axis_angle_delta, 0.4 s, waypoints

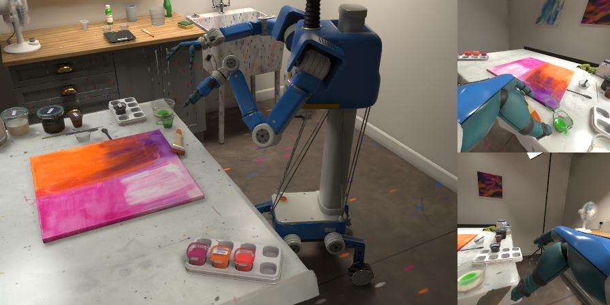R 613 -255 163, 42 60 -68, 91 -24 34, 96, tips 15 -12 123, 21 106 124, 4 106 125. L 559 117 133, 72 -18 -67, -25 -97 0, 47, tips 15 -4 124, 15 -89 126, 6 -44 74. Base. Camera 454 1830 907, -3 -86 -51, -100 4 -2

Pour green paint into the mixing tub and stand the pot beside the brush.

done
